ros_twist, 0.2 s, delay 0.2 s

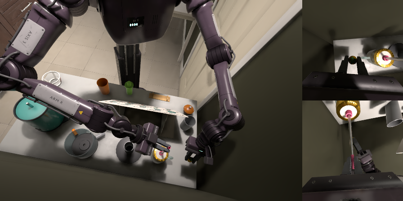R 574 -50 1036, 58 70 -42, -77 64 0, 8. L 651 60 939, 30 -28 -91, -67 -74 0, 24. Base. Camera 610 -202 1606, -40 27 -88, 37 92 11

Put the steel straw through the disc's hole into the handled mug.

right_twist: {linear: {x: -0.004, y: 0.000, z: -0.163}, angular: {x: 0.00, y: 0.00, z: 0.00}}
right_gripper: {position: 0.000}
left_twist: {linear: {x: 0.000, y: 0.000, z: 0.000}, angular: {x: 0.00, y: 0.00, z: 0.00}}
left_gripper: {position: 0.000}
cmd_vel: {linear: {x: 0.000, y: 0.000}, angular: {z: 0.00}}
